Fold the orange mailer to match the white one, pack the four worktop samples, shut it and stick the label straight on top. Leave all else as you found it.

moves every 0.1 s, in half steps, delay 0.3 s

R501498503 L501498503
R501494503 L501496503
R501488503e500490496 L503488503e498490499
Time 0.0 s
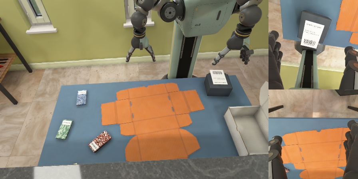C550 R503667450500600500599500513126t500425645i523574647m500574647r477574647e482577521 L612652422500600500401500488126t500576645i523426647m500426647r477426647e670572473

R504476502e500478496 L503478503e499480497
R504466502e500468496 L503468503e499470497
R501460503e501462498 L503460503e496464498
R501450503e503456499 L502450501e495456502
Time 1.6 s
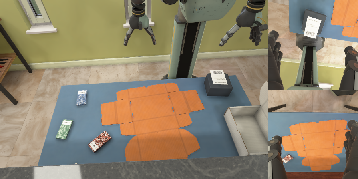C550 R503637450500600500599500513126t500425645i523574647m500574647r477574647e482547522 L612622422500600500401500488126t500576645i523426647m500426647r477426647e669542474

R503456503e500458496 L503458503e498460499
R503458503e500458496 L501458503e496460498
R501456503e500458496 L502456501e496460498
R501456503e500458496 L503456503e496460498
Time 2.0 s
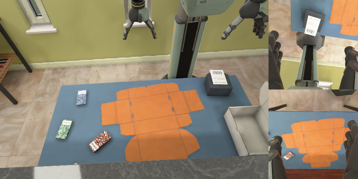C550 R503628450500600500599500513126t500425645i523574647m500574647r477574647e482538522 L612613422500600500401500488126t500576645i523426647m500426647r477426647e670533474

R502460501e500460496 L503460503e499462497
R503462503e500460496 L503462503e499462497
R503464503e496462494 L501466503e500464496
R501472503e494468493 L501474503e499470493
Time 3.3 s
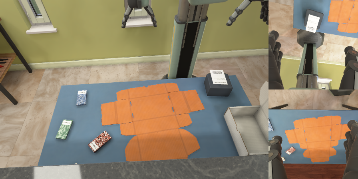C550 R503613450500600500599500513126t500425645i523574647m500574647r477574647e482523521 L612598422500600500401500488126t500576645i523426647m500426647r477426647e670517473

B504480501
B505473501
R496500500 B506467501
B506461502
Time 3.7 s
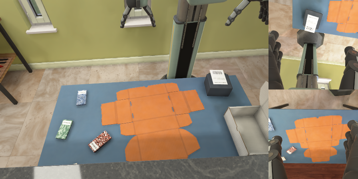C550 R499613449500600500599500513126t500425645i523574647m500574647r477574647e477523519 L609598421500600500401499488126t500576645i523426647m500426647r477426647e665517472

B507456502
B508451502
B510447502
B510443502
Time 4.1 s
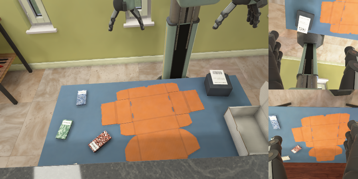C550 R483613443500600500599500514126t500425645i523574647m500574647r477574647e461523514 L592598416500600500401500487126t500576645i523426647m500426647r477426647e650517468

B510441502
B510439503
B511439503
B511438503
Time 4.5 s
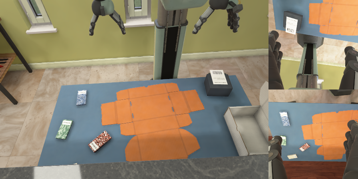C550 R456613434500600500599500514126t500425645i523574647m500574647r477574647e437523506 L566598407500600500401500486126t500576645i523426647m500426647r477426647e626517461

B511439502
B510440502
B510442502
B509444503
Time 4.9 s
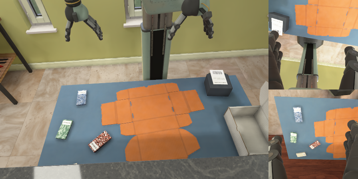C550 R434613426500600500599500515126t500425645i523574647m500574647r477574647e411523496 L544598400500600500401500486126t500576645i523426647m500426647r477426647e601517453

B509449503
B508452502
B507458501
B506463501
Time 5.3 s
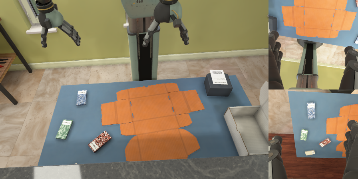C550 R411613417500600500599500516126t500425645i523574647m500574647r477574647e388523488 L521598393500600500401500485126t500576645i523426647m500426647r477426647e578517446

B506470502
B505476501
B503482501
B501489500
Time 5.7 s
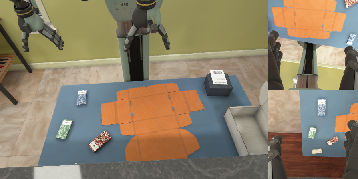C550 R395614412500600500599500516126t500425645i523574647m500574647r477574647e372523482 L506598388500600500401500484126t500576645i523426647m500426647r477426647e563517441

hold
hold
hold
hold
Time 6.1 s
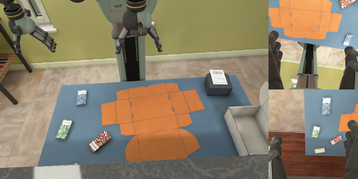C550 R390613410500600500599500516126t500425645i523574647m500574647r477574647e367523481 L501598386500600500401500484126t500576645i523426647m500426647r477426647e558517439

hold
hold
hold
hold
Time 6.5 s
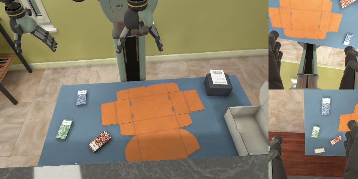C550 R391613410500600500599500516126t500425645i523574647m500574647r477574647e367523481 L501598386500600500401500484126t500576645i523426647m500426647r477426647e557517439

L505498504
hold
hold
R502502501
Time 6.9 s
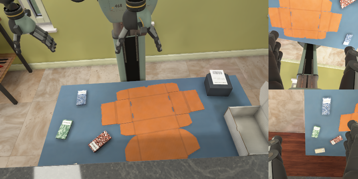C550 R391613410500600500599500516126t500425645i523574647m500574647r477574647e367523481 L501598386500600500401500484126t500576645i523426647m500426647r477426647e557517439

R505512498500498496500
R511524494498494490500
R517534490497492488500e482522486
R523544486496490485500e482524481
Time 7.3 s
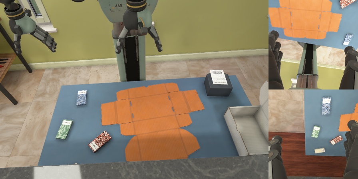C550 R392615409503600500598497518126t500425645i523574647m500574647r477574647e366524480 L501598386500600500401500484126t500576645i523426647m500426647r477426647e557517439

R533556484495488481500e473536477
R543566482493486475500e467548475
R554574482491486472500e466556474
R564578484488488467500e464566473
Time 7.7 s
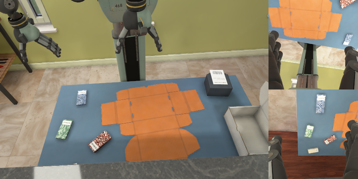C550 R397625406513599498596487524126t500425645i523574647m500574647r477574647e362530476 L501598386500600500401500484126t500576645i523426647m500426647r477426647e557517439

R576580485487490464500e462576472
R586582488486490461500e465584469
R598580491485494459500e471592467
R607574495484498458500
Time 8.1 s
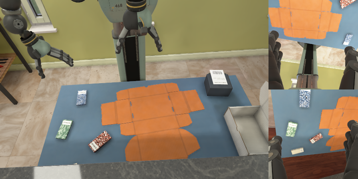C550 R411642402537593493588467535126t500425645i523574647m500574647r477574647e354543471 L501598386500600500401500484126t500576645i523426647m500426647r477426647e557517439

R616568501484502456500
R619562507486508457500
R618552510488514458500
R618544515490518458500
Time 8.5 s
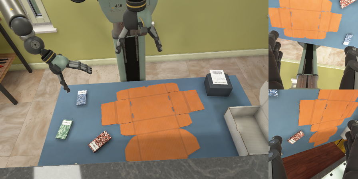C550 R434658400564575486573445541126t500425645i523574647m500574647r477574647e348565464 L501598386500600500401500484126t500576645i523426647m500426647r477426647e557517439

R616536518492522459500
R610530524495524461500e516618489
R599524528500528465500e524610491
R594520530504530471500e530610496
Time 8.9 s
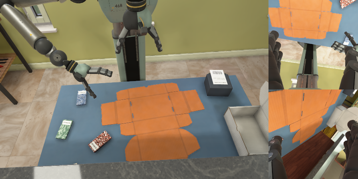C550 R460668402581551472558427537126t500425645i523574647m500574647r477574647e348590461 L501598386500600500401500484126t500576645i523426647m500426647r477426647e557517439

R586520538510530476500e538608503
R577518543514528478500e541600505
R568516545515526480500e545590507
R562516549517526486500e548584510
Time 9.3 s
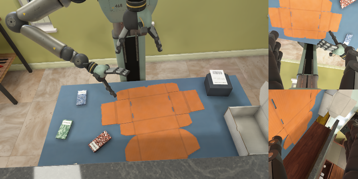C550 R480672408583534456547414522126t500425645i523574647m500574647r477574647e354614460 L501598386500600500401500484126t500576645i523426647m500426647r477426647e557517439

R556516551520524489500e550576511
R549514552520520489500e549568513
R541512551518516493500e545558513
R537512551519514495500e543550512
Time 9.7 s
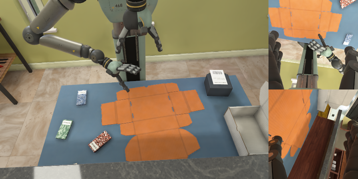C550 R493676418577531445538408501126t500425645i523574647m500574647r477574647e365633462 L501598386500600500401500484126t500576645i523426647m500426647r477426647e557517439

R532510547519512497500e539542511
R527508543516508498500e535534509
R523506536514506498500e528528506
R516502529510504498500e522520505
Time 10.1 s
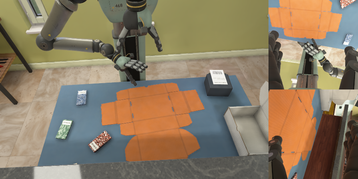C550 R502679430572537442533407482126t500425645i523574647m500574647r477574647e374644465 L501598386500600500401500484126t500576645i523426647m500426647r477426647e557517439

R511502520506504501500e515514505
R507500514504502500500
hold
hold
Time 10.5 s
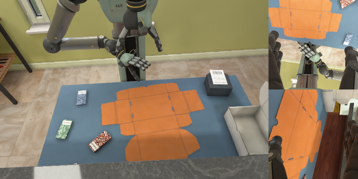C550 R505680435571541442532409474126t500425645i523574647m500574647r477574647e379649466 L501598386500600500401500484126t500576645i523426647m500426647r477426647e557517439

hold
hold
hold
R503498503
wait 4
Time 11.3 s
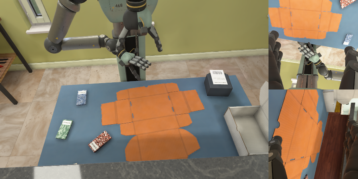C550 R505680435571541442531409474126t500425645i523574647m500574647r477574647e379649467 L501598386500600500401500484126t500576645i523426647m500426647r477426647e557517439

L504502502500496500500
L504506500500492500500
L507510499500486500500
L508514497500480500500
L511520496500474500500
L511524496499470502500e512514488
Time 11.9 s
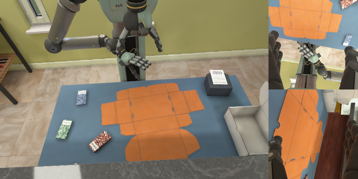C550 R505680435571541442531409474126t500425645i523574647m500574647r477574647e379649467 L501599386500600500402500480126t500576645i523426647m500426647r477426647e557518438

L513528495499464502500e512516488
L516532494500458500500e512520483
L516536494500454500500e513524480
L516540494500450500500e518528479
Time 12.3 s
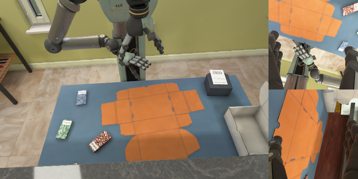C550 R505680435571541442531409474126t500425645i523574647m500574647r477574647e379649467 L503604384499600500408499460126t500576645i523426647m500426647r477426647e560522436

L517546492500448500500e518530479
L518548493500444500500e518532479
L519550495500440500500e520534478
L521552498500436500500e522538479
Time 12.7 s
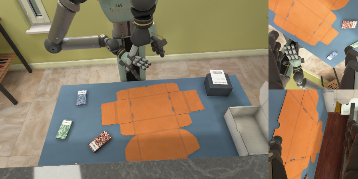C550 R505680435571541442531409474126t500425645i523574647m500574647r477574647e379649467 L506613382499600500428500430126t500576645i523426647m500426647r477426647e563527431

L521554498500434500500e522540479
L520558500500432500500e521542481
L519558502500432500500e523542482
L520560504500430500500e523544482
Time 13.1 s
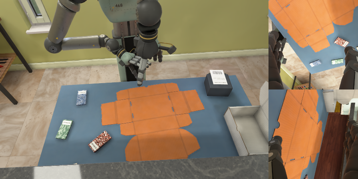C550 R505680435571541442531409474126t500425645i523574647m500574647r477574647e379649467 L511625380499600500467500405126t500576645i523426647m500426647r477426647e568535427

L520560504500430500500e522544484
L521560507500430500500e521544487
L519558511500432500500e520544489
L519556513500432500500e520546489
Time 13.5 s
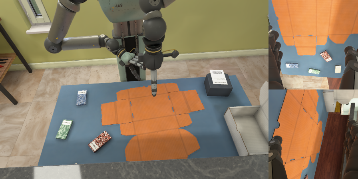C550 R505680435571541442531409474126t500425645i523574647m500574647r477574647e379649467 L515638380499600500519500402126t500576645i523426647m500426647r477426647e573545423

L517556512500434500500e522546490
L518554514500436500500e518542493
L517552516500438500500e516540494
L514548517500442500500e513538495
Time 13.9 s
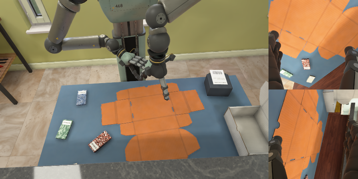C550 R505680435571541442531409474126t500425645i523574647m500574647r477574647e379649467 L519651381499600500565501424126t500576645i523426647m500426647r477426647e578555421

L512544516500444500500
L512542516502448501500
L512536516500454500500
L511532516500458500500
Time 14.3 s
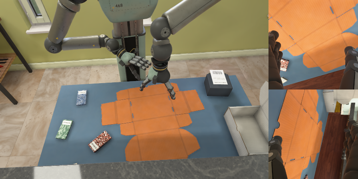C550 R505680435571541442531409474126t500425645i523574647m500574647r477574647e379649467 L522664385499600500594501466126t500576645i523426647m500426647r477426647e582563420

L509528515500464500500
L508524512500470500500
L506518511500474500500e500512500
L505514509500480500500
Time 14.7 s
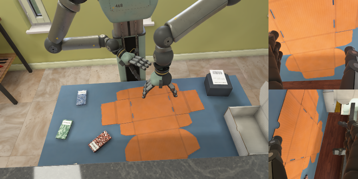C550 R505680435571541442531409474126t500425645i523574647m500574647r477574647e379649467 L525671388499600500600501498126t500576645i523426647m500426647r477426647e585570420

L503510508500486500500
L502506505500492500500
hold
L501498503
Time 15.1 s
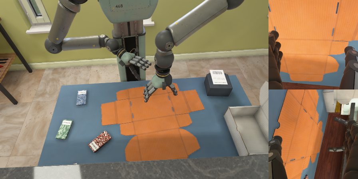C550 R505680435571541442531409474126t500425645i523574647m500574647r477574647e379650467 L526675389499600500599501513126t500576645i523426647m500426647r477426647e586572420

L501498503500500500500
hold
hold
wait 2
L500498504
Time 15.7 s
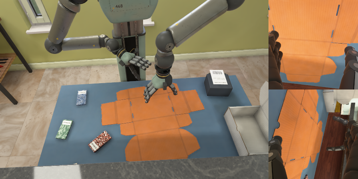C550 R505680435571541442531409474126t500425645i523574647m500574647r477574647e379650467 L526675389499600500599501515126t500576645i523426647m500426647r477426647e586572420

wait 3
R502506501501500503500t500502500i500498500m500498500r500498500 L499532502
R502512501501502503500t500506500i500494500m500494500r500494500 L499568502
R502514501501502503500t500509500i500491500m500491500r500491500 L499582502
R504516502503502503500t500511500i500490500m500490500r500490500 L498582499
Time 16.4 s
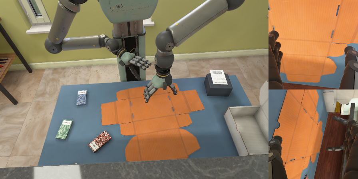C550 R505680435571541442532409474126t500425645i523574647m500574647r477574647e380650467 L526676389499600500599501515126t500576645i523426647m500426647r477426647e586574420

R504516502503502503500t500510500i500489500m500489500r500489500 L499580502e478548490
R501516503503502503500t500508500i500489500m500489500r500489500e508500497 L499576502e478544495
R501514503503502503500t500506499i500489499m500489499r500489499 L499554502498498499500
R504516502503502503500t500506499i500489499m500489499r500489499 L501534503
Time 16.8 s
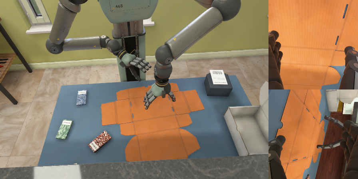C550 R506684435569544442533410472111t500435646i523563647m500563647r477563647e381652467 L525694389499600500599501515126t500576645i523426647m500426647r477426647e582586418

R504516502503502503500t500506500i500489500m500489500r500489500 L501514503
R502514501503502503500t500507499i500495500m500495500r500495500
R502516501503502503500t500509499i500495500m500495500r500495500
R501516503503502503500t500510500i500497500m500497500r500497500
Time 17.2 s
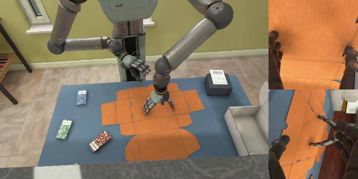C550 R506688435567547442535411469090t500443645i523550646m500550646r477550646e383652468 L525705389500600500599500516126t500576645i523426647m500426647r477426647e580591418

R503516503501502503500t500501500
R504514502501502503500t500508500i500493500m500493500r500493500
R502514501503502503500t500501500i500499500m500499500r500499500
R502516501503502503500t500504500
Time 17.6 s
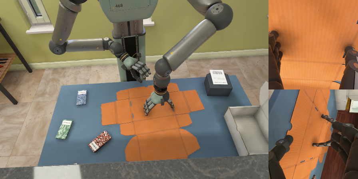C550 R506691435565549442537413467075t500451645i523544646m500544646r477544646e385653468 L525705389499600500599501516126t500576645i523426647m500426647r477426647e580591418

R502516501503502503500
R502514501503502503500
R501508503i500501500m500501500r500501500
R501502503
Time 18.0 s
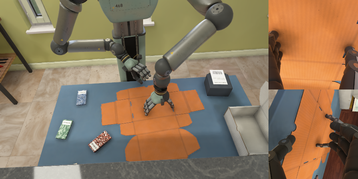C550 R507695435563552442538414465071t500454645i523542646m500542646r477542646e386654469 L525705389499600500599501516126t500576645i523426647m500426647r477426647e580591418

hold
hold
L502502501
L502508501
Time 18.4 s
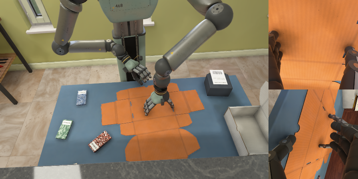C550 R507697435562553442539415464070t500455645i523542646m500542646r477542646e387655469 L525705389499600500599501516126t500576645i523426647m500426647r477426647e580591418

L499508502
hold
L501506503
hold
hold
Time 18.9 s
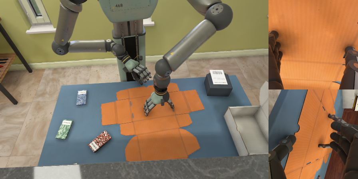C550 R507697435562553442539415464070t500455645i523542646m500542646r477542646e387655469 L525706389499600499599501516126t500576645i523426647m500426647r477426647e580591418

L501510503
L501514503t500499501
L501520503t500498501
L501526503
L501530503
L503532503
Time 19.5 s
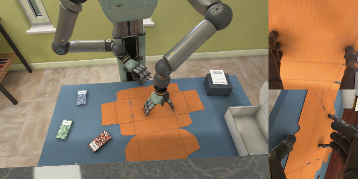C550 R507697435562553442539415464070t500455645i523542646m500542646r477542646e387655469 L525706389499600499599501516126t500577644i523426647m500426647r477426647e580592418

L503534503t500496502
Lt500495502
hold
Lt500494502
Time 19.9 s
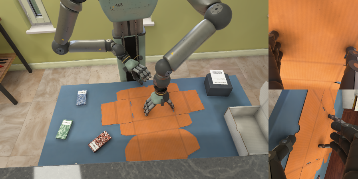C550 R507697435562553442539415464070t500455645i523542646m500542646r477542646e387655469 L525706389499600499599502516126t500578644i523426647m500426647r477426647e580592418

hold
R501500498 Lt500493503
R501504498 L503536503
R501506498
R501506498 Lt500492504
R502506496
R502506496 Lt500491504
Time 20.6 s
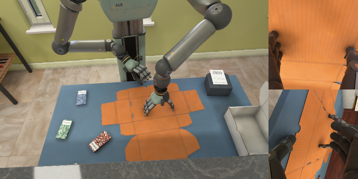C550 R507697436562553442539415464070t500455645i523542646m500542646r477542646e387655469 L525706389499600499599502516126t500578644i523426646m500426646r477426647e580592418

R501500498
Lt500491504
R502500496 Lt500490504
hold
